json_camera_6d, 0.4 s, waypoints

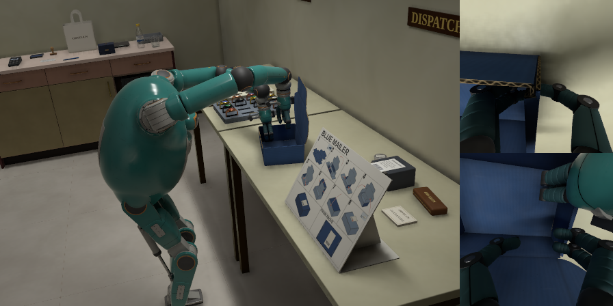R 245 -122 2104, 9 87 48, -17 -46 87, 46, tips 0 -32 129, 12 32 131, -12 31 131. L 182 -66 2195, 17 91 37, -1 -37 93, 4, tips 0 10 128, 12 -12 130, -12 -12 130. Base. Camera 879, -9 -91 -41
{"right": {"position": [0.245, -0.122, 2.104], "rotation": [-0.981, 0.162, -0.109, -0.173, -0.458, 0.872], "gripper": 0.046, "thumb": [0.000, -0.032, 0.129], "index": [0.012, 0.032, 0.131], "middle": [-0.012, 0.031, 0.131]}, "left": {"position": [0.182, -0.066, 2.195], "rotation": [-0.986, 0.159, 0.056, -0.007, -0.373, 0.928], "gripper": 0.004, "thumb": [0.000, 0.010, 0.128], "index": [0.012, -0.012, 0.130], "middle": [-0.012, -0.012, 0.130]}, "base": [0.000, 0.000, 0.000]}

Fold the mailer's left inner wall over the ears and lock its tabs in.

{"right": {"position": [0.252, -0.129, 2.127], "rotation": [-0.975, 0.182, -0.128, -0.201, -0.468, 0.861], "gripper": 0.046, "thumb": [0.000, -0.032, 0.129], "index": [0.012, 0.032, 0.131], "middle": [-0.012, 0.032, 0.131]}, "left": {"position": [0.182, -0.066, 2.195], "rotation": [-0.986, 0.158, 0.055, -0.007, -0.371, 0.929], "gripper": 0.001, "thumb": [0.000, -0.007, 0.115], "index": [0.012, 0.000, 0.124], "middle": [-0.012, 0.001, 0.123]}, "base": [0.000, 0.000, 0.000]}
